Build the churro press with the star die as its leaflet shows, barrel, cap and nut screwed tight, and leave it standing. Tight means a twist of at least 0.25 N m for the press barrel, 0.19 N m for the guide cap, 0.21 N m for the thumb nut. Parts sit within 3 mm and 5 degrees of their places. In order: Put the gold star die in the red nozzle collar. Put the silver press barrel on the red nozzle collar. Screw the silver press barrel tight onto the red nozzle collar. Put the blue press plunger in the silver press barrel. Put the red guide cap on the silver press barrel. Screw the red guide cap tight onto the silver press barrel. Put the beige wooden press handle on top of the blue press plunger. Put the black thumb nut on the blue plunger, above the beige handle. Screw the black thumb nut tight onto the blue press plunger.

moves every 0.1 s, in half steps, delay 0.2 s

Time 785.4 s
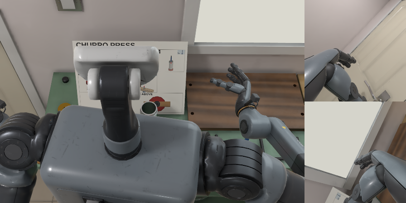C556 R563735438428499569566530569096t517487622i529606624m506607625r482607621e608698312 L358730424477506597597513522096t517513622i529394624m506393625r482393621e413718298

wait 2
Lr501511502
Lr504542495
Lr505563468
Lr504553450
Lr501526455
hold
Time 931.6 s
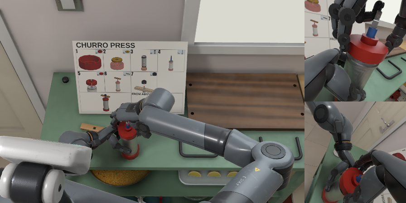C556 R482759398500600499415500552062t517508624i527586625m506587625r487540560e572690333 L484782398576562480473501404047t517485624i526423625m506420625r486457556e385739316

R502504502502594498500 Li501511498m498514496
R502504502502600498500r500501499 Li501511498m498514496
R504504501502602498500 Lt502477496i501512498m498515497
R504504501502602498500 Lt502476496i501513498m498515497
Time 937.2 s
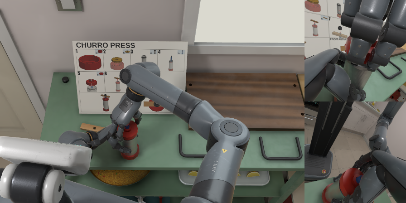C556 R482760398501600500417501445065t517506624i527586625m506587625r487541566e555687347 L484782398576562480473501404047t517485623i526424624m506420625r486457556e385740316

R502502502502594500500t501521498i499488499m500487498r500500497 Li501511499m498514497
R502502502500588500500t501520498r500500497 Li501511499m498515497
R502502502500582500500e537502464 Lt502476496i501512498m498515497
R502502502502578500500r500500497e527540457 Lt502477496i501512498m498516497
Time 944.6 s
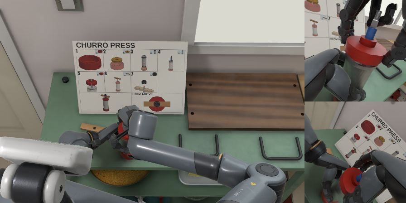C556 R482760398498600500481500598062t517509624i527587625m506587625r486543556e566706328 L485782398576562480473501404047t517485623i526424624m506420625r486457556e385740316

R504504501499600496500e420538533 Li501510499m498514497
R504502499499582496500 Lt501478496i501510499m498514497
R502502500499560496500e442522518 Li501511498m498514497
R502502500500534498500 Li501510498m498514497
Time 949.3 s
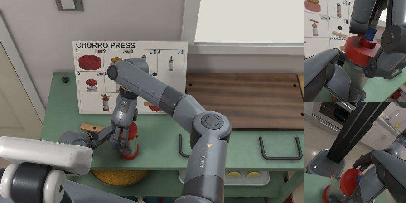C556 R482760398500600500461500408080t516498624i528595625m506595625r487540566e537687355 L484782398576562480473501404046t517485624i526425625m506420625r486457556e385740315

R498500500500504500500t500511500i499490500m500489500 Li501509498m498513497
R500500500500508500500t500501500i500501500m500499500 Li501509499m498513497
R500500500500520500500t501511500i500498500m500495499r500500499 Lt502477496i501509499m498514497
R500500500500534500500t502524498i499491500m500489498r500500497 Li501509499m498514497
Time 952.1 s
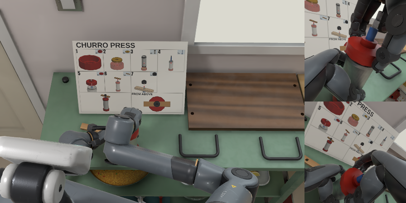C556 R482760399499600500538500593062t514508623i527585624m506587624r487542557e554715332 L485782398576561479473501404046t516484623i526424625m506419625r486457556e385740316

Li501509499m498515497
Li501509499m498514497
Li501509499m498513497
Li501508499m498513497
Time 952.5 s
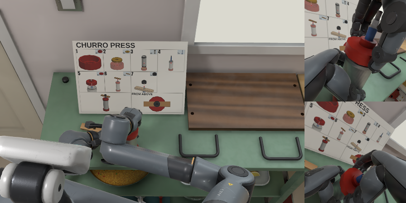C556 R482760399499600500535500594062t516507624i527585624m506586624r487542557e555714332 L485782398576562479472501404046t516485623i526425625m506420625r486457556e385740316

Lt503481497i501508498m498513497
R502500500500508498500t503528497i499489500m500486498r500501500 Lt502482497i501507498m498512497
R504500499500518498500 Lt502483498i501507499m498512498
R502502500500524498500 Li501507499m498512497
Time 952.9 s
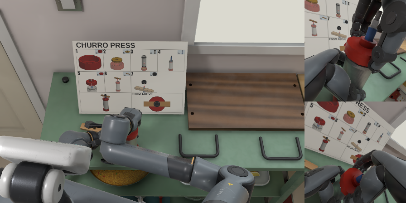C556 R482760399499600500537501593062t516508624i527585625m506586624r486542557e554715332 L485782398576561479473501404046t516485623i526425624m506420625r486457556e385740316

R502502500500528498500t505529496i499488499m500484497 Lt503481497i501508499m498513497
R500500500500498500500t506532495i499487499m500483497 L500500500500500500500i501508499m498513497
Lt503483497i501507499m498513497
Li501507499m498513497
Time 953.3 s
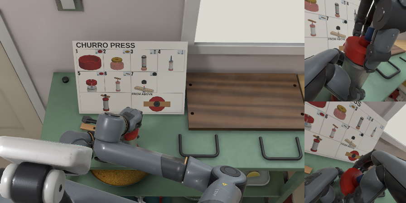C556 R482760399499600500546501589062t516508624i527585625m506586624r486543557e551716333 L485782398576561478472501404044t517483623i526426624m506420625r486457556e385740317

Li501507499m498513497
Li501507499m498513497
Rt502528496i499488499m500485497 Lt501485498i501506499m498512497
Rt500513499i500494500m500493499 Lt501487498i501505499m498511497
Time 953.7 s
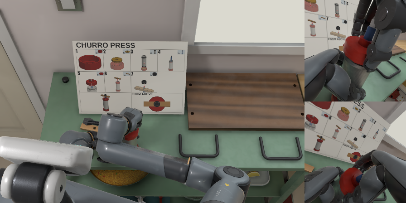C556 R482760399499600500543501590061t518508624i527585625m506586625r486543557e552716332 L485782398576561479472501404043t517483623i526426624m506420625r486457556e385740316

R502502498502498498500t500499500i500501500m500500501 Lt501489498i501504499m499510497
R502502498502486498500t500499500m500501500 Li501504500m499510498
R502502500500468500500t500499500i500502500m500502500 Li501504499m499510498
R502502502500446500500t499499500i500502500m500503500e549468490 Lt501486498i501504499m499510498
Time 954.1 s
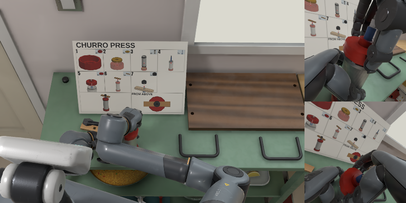C556 R482760399500600500539500592065t518505623i527587625m506587625r486543557e553715332 L485782398576561479472501404044t517484623i526426624m506421625r486457556e385740316

R500500502500428500500t499498500i500504500m500504500 Lt501487498i501504499m499510498
R500498500500420500500t499492500i501508500m500508500r500498504 Lt500486498i501504500m499510498
R500498498500416502500t499492500m500505500r500499505e555446489 Li501504500m499510498
R498498498500424502500t499496500i500503500r500499505 Li501504500m499510498
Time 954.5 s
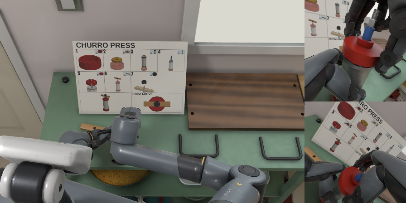C556 R482761399501600500492500600073t517502624i528591625m506592625r486543557e564708330 L485782398576561479472501404044t517484623i526427624m506421625r486457556e385740316

R498496500500436502500r500499505 Lt501487498i501504499m499510498
R500496500500460502500t500502500r500499505 Li501503499m499509498
R500498500500484502500r500499504 Lt501488499i501503500m499509498
Li501503500m499509498
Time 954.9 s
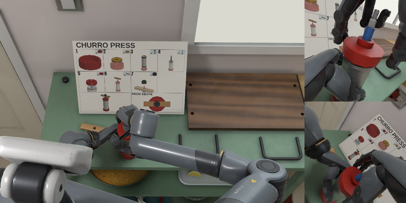C556 R482761399501600501449500586081t517498623i528595625m506595625r487541564e570698330 L485782398576561479472501404044t517484623i526427624m506421625r486457556e385740316

Lt501486499i501504500m499510498
Rt500501500i500499500m500499500 Lt501487498i501503499m499509498
R498500498t500507500i499494500m500494500 Lt501488498i501503499m499509498
R493500497t500512500i499488500m500488500 Lt501489498i501502499m499509498
R493500497500502500500t500505500i500499500m500497500 Lt501488499i501503500m499509498
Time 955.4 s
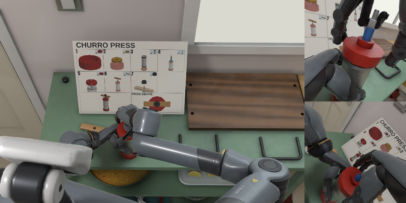C556 R482761399500600501447499585076t517500624i528593625m506593625r487540566e571698330 L485782398576561479472501404044t517484623i526427624m506421625r486457556e385740316

R496500499500504500500t500510500i500496500m500496499r500500499 Lt501486498i501504500m499510498
R498498498500508500500t501521499i499491500m500493499r500500497 Lt501485498i501504500m499510498
R500498500500512500500t503533495i499484499m500485497 Lt501483497i501506499m499513497
R500498500500518500500t503532495i499485499r500500497 Lt501484498i501506499m499512498
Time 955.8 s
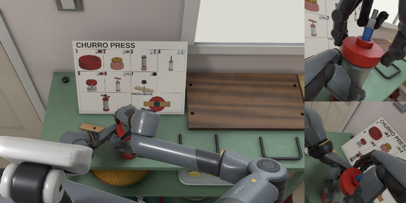C556 R481761398500600500450500587064t516507624i527587625m506587624r487540565e570699330 L485782398576561479472501404044t517484623i526427624m506421625r486457556e385740316

R500500500500524500500t505534494i499482499m500482497r500500497 Lt501486498i501505499m499511498
R500500500500526500500 Lt501487498i501504499m499509498
R500498500500528500500r500500497 Lt501489499i501502500m499508498
R500500500500524500500t508533494r500500497e488510504 Lt501490499i501501500m499507498
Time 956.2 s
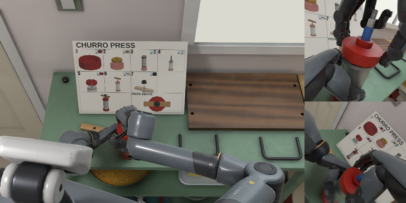C556 R481761398500600500464500593061t512509623i527586625m506587624r487540562e568703329 L485782398576561478471501404043t516484623i526428624m506422625r486457557e385740317

R500500500500490500500 L500500500500500500500i501501500m499507498
Rt511534494m500483497r500501498 Li501501500m499507498
Li501501500m499507498
hold
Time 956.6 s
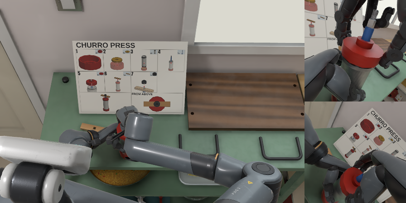C556 R481761398500600500464500593061t515508623i527586625m506586625r487541559e568702329 L485782398576561477470501405043t516485623i526428624m506423625r486457556e384739318

Rr500501499
Rt506530496i499485499m500486498 Lt500494500m499504499
Rt506529496i499486499m500487498r500501499 Lt500499500i500501500m500501500
Rt506527497i499487499r500501499 Lt500501500i500499500m500499500
Rm500488498 Lt500501500i500498500m500498500
Rt505526497 Lt500501500i500497500m500497500
